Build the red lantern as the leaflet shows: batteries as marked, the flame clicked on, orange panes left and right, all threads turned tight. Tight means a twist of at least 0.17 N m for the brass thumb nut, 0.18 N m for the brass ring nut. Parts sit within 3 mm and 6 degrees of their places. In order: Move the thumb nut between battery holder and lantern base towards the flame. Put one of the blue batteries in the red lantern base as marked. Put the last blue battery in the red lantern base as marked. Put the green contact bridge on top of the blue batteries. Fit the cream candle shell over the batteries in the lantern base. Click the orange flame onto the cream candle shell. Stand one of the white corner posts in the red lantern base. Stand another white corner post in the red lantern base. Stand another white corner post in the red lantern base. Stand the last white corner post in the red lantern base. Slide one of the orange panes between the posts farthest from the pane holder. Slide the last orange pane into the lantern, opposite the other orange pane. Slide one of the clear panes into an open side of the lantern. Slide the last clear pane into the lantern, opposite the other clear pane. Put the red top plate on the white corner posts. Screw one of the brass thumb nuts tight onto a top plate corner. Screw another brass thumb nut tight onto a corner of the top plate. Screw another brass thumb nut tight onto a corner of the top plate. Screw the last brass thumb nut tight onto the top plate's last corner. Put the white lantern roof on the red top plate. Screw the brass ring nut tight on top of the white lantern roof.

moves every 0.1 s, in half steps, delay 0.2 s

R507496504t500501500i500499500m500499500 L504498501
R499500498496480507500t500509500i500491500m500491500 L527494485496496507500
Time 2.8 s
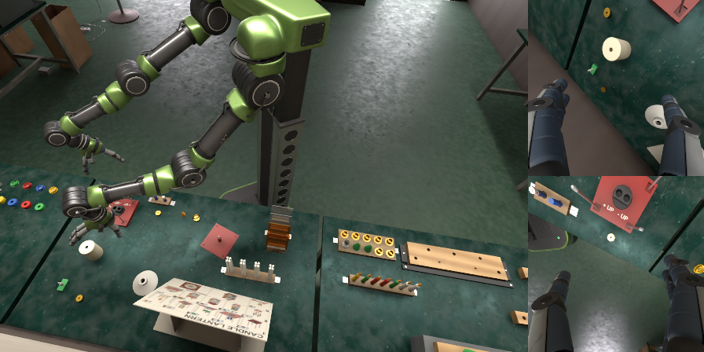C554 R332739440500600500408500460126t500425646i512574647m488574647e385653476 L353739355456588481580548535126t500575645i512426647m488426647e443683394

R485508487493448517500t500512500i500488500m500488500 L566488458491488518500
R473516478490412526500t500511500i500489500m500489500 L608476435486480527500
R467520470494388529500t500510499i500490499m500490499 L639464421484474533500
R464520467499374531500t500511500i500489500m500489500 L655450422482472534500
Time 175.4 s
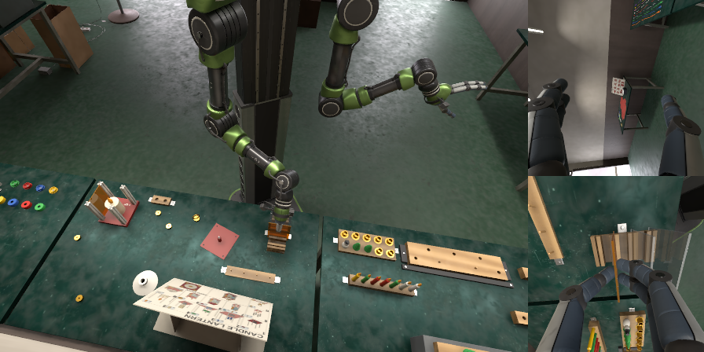C554 R524754377500600500517500598001t500491646i512509647m488508647e464682451 L703664466598514487486599502126t500575645i512426647m488426647e577682484

R499448502t500520489i500485493
R498448501
R498448501
R483448495500504500500t500519490
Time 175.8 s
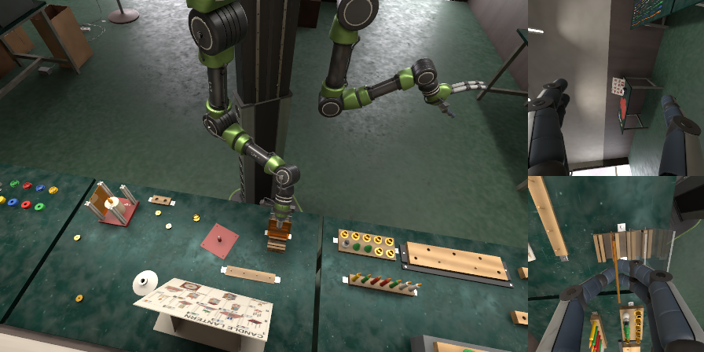C554 R524747377500600500518500598000t500493645i512508646m488507646e464681452 L703664466598514487486599502126t500575645i512426647m488426647e577682484

R460452487500512500500
R424458474500522500500
R388466462501534498500
R359470456501544498500
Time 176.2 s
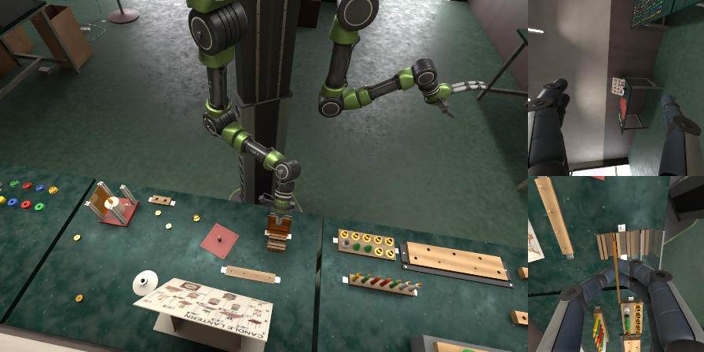C554 R522738376500600500519500598000t500493645i512508646m488507646e463681453 L703664466598514487486599502126t500575645i512426647m488426647e577682484

R341472453499550498500
R333474457498552499500
R329474464498552499500
R326474469500552500500
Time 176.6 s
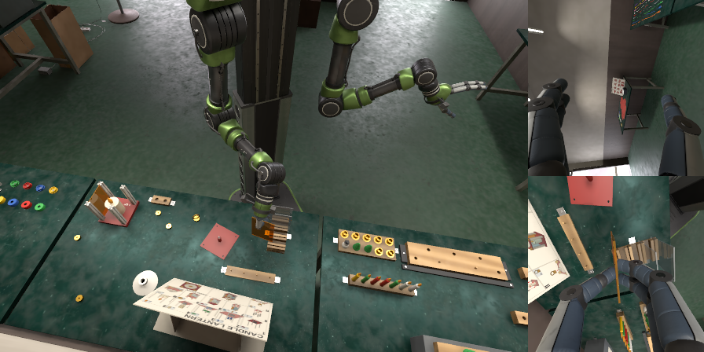C554 R506733370501600500536499593000t500493645i512508646m488507646e464681458 L703664466598514487486599502126t500575645i512426647m488426647e577682484

R324474475500552500500
R324474483500552500500
R322474491500552500500
R321474499500550500500
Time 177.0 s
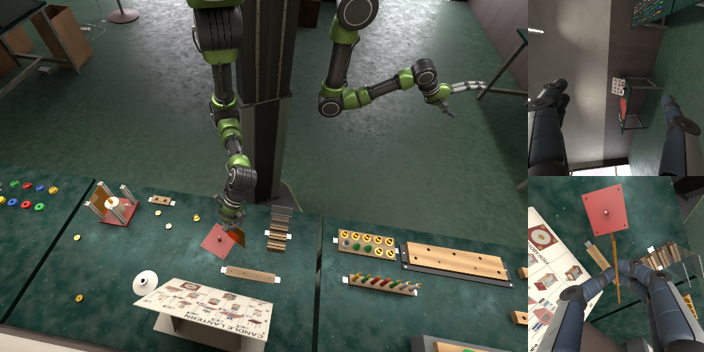C554 R477729363503600500563498577000t500493645i512508646m488507646e470680461 L702664466598514487486599502126t500575645i512426647m488426647e577682484

R321474507502550501500
R323474516502548501500
R324474525502546501500
R326474534502544501500
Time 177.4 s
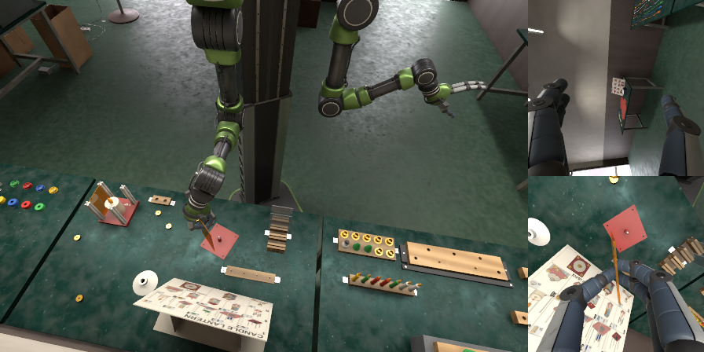C554 R449725362505600499582497557000t500493645i512508646m488507646e475681457 L702664466598514487486599502126t500575645i512426647m488426647e577682484

R326474542502542501500
R328474551502540501500
R330472558502538499500
R333472567502538499500
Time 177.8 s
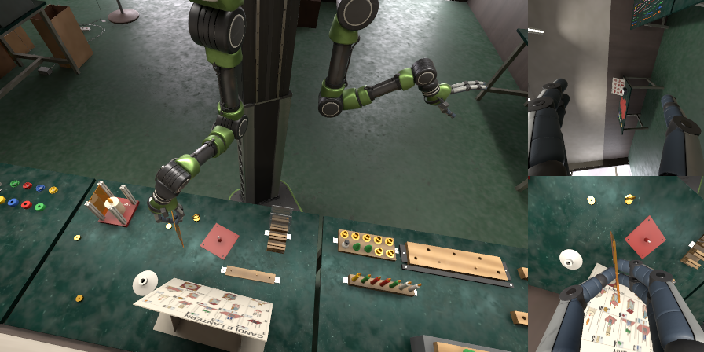C554 R422721366506600499593495536000t500493645i512508646m488507646e475682447 L702664466598514487486599502126t500575645i512426647m488426647e577682484

R338472572502536499500
R342474582502534499500
R346474587502532499500
R348474594502530501500
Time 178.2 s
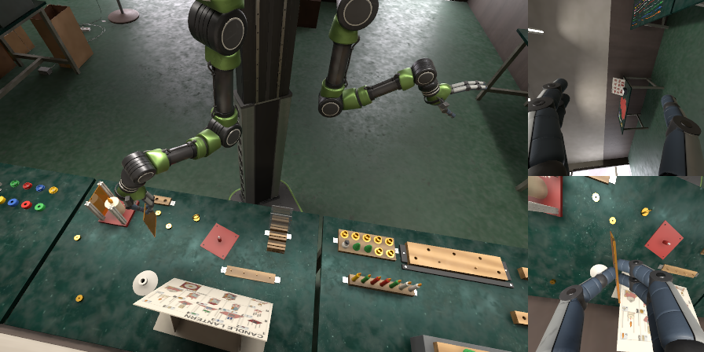C554 R396717375507600499599493516000t500493645i512508646m488507646e468682438 L702664466598514487486599502126t500575645i512426647m488426647e577682484

R351472599502530501500
R359474601502528499500
R369474602502526499500
R388484593502522499500
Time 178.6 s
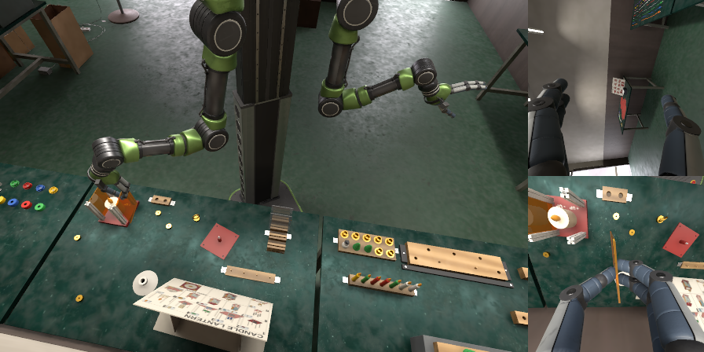C554 R375714387508600498600492501000t500493645i512508646m488507646e456680433 L702664466598514487486599502126t500575645i512426647m488426647e577682484

R414498575502516501500
R444508551502510501500
R471508529501506502500
Rt500518490i500484492m500483491
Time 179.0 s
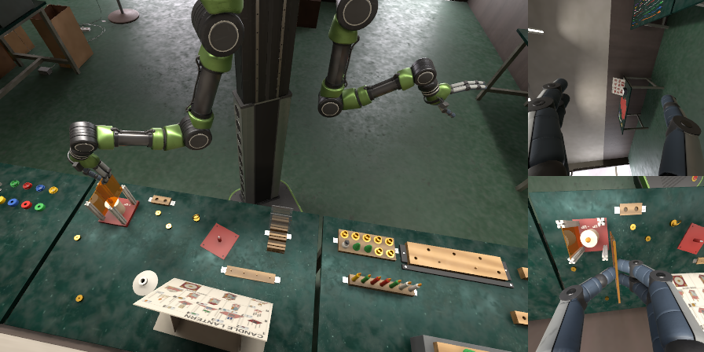C554 R355711402509600498599491487000t500493645i512508646m488507646e443677432 L702664466598514487486599502126t500575645i512426647m488426647e577682484

R496500505
hold
hold
hold
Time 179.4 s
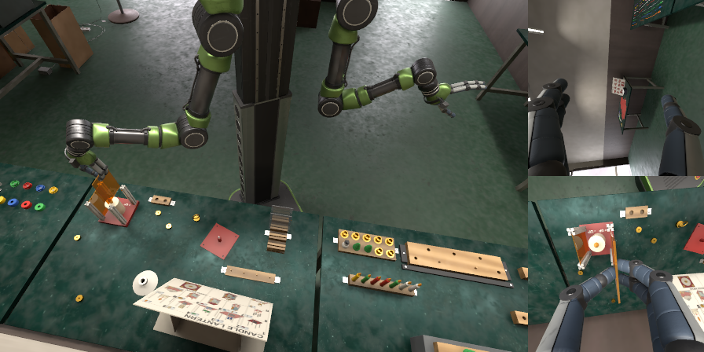C554 R350712407509600498598491483000t500493645i512508646m488507646e441676432 L702664466598514487486599502126t500575645i512426647m488426647e577682484

hold
hold
R504498501
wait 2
R501498502
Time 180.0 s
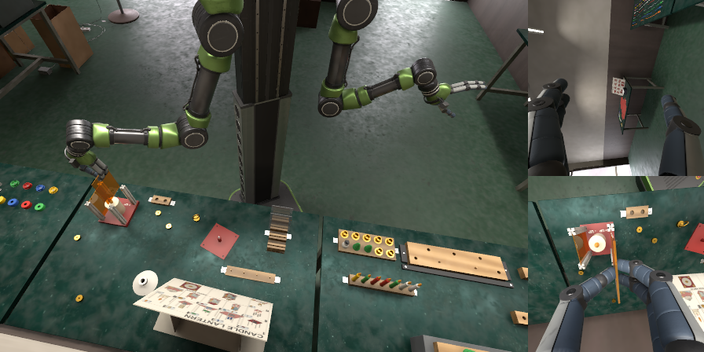C554 R350712407508600498598492483000t500493645i512508646m488507646e441676432 L702664466598514487486599502126t500575645i512426647m488426647e577682484

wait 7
R501500502
R501504502500498500500
R503508503501496498500
R503510503t500518491m500483492
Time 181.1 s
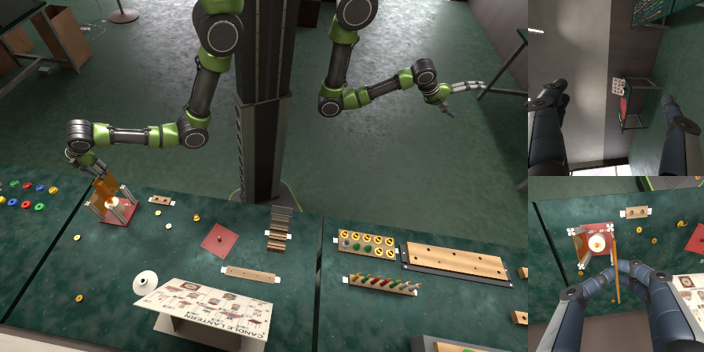C554 R350712407508600498598492483000t500493645i512508646m488507646e442676432 L702664466598514487486599502126t500575645i512426647m488426647e577682484

R501512502
R501512502
R501512502
R502512501
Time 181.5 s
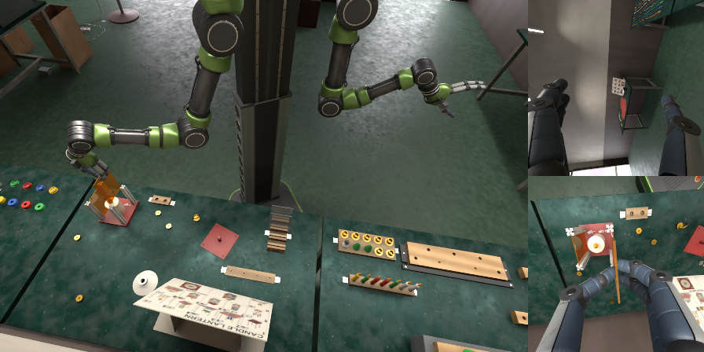C554 R350713407509600499598491485000t500493645i512508646m488507646e442676432 L702664466598514487486599502126t500575645i512426647m488426647e577682484

R502512501
R502512501
R501512502
R499512502
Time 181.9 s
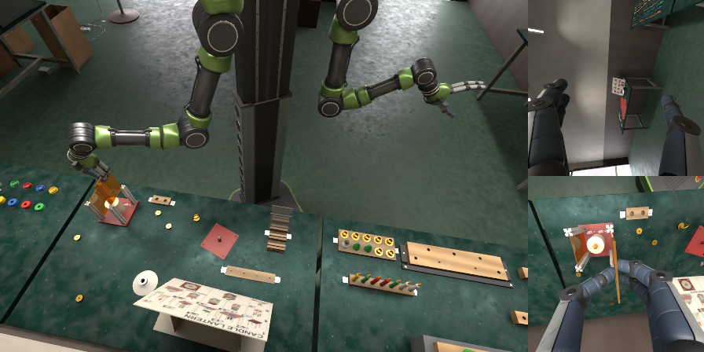C554 R350716407509600499598491485000t500493645i512508646m488507646e442676432 L702664466598514487486599502126t500575645i512426647m488426647e577682484

R499510502
hold
hold
R501500502
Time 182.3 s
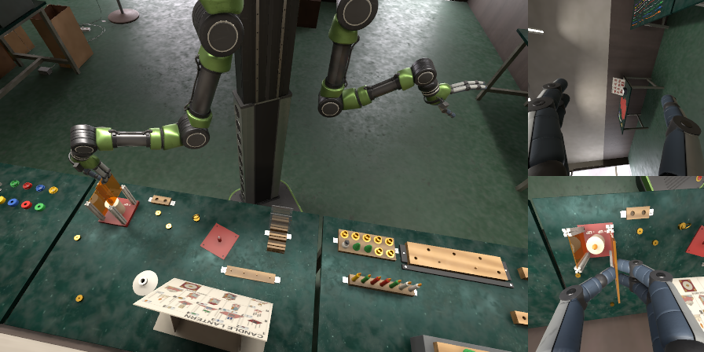C554 R350718407509600499598491485000t500493645i512508646m488507646e442677433 L702664466598514487486599502126t500575645i512426647m488426647e577682484

hold
hold
R502518501
R502542501
R502574501
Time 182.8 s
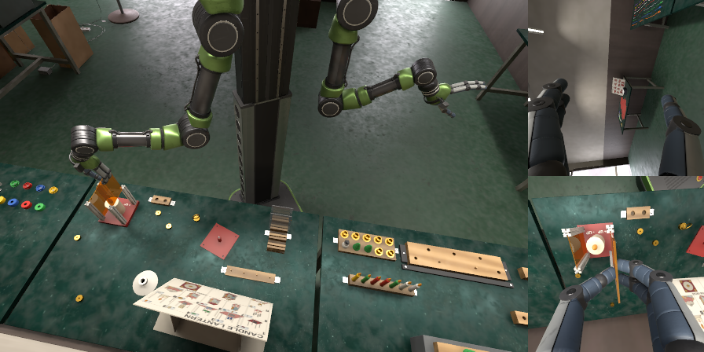C554 R350718407509600499598491485000t500493645i512508646m488507646e443677433 L702664466598514487486599502126t500575645i512426647m488426647e577682484

R501596502499500502500
R501612502
R501620502
R502610501t500517491i500483491
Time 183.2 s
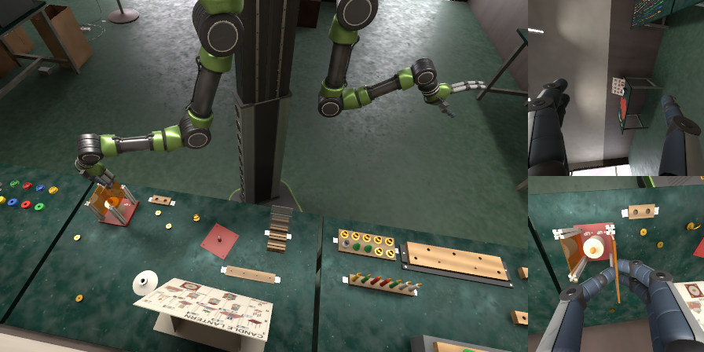C554 R350730407509600499598491485000t500493645i512508646m488507646e444677433 L702664466598514487486599502126t500575645i512426647m488426647e577682484

R502596501
R500572500
R501554502
R501532502
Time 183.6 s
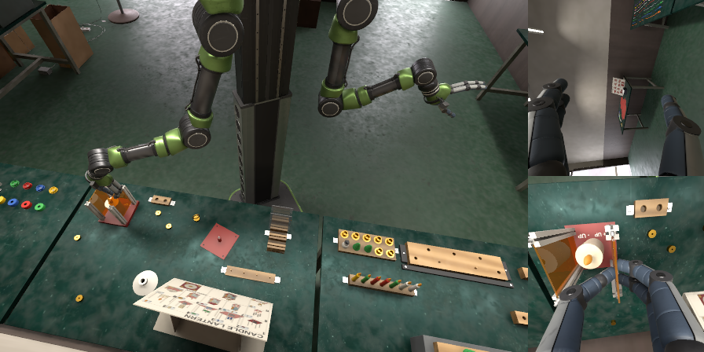C554 R350746407509600499598491485000t500493645i512507646m488507646e443677433 L702664466598514487486599502126t500575645i512426647m488426647e577682484

hold
hold
hold
hold
